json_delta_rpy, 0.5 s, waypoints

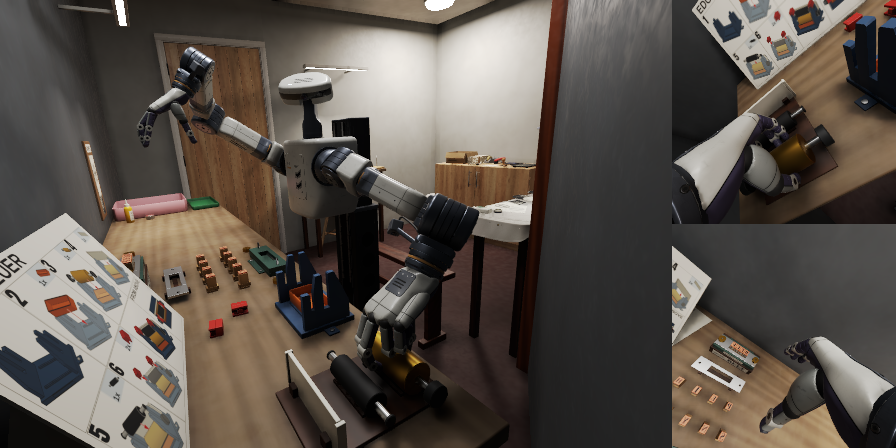R 516 72 383, 0 0 -100, 100 0 0, 96, tips 15 -12 123, 21 106 124, 4 106 125, -13 107 122, -28 104 102. L 309 740 38, 0 0 -100, -100 1 0, 51, tips 15 -14 125, 24 -83 126, 6 -75 126, -10 -40 66, -21 -39 59. Base. Camera 584 1089 370, -47 -84 -26, -86 50 -6

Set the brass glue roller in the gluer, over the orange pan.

{"right": {"position": {"x": 0.0, "y": 0.1, "z": 0.0}, "rotation": {"roll": -0.1, "pitch": 0.0, "yaw": 0.0}}, "left": {"position": {"x": -0.1, "y": 0.1, "z": -0.1}, "rotation": {"roll": 0.2, "pitch": -0.7, "yaw": 0.6}, "grip": 0.50, "thumb": {"thumb_x": 0.0, "thumb_y": 1.0, "thumb_z": 0.0}, "index": {"index_x": 0.0, "index_y": 8.4, "index_z": -0.4}, "middle": {"middle_x": 0.0, "middle_y": -0.2, "middle_z": -0.7}, "ring": {"ring_x": 0.0, "ring_y": 0.0, "ring_z": -0.4}, "little": {"little_x": 0.4, "little_y": 0.0, "little_z": -0.2}}, "base": {"forward": 0.0, "left": 0.6, "turn_left": 0.0}}
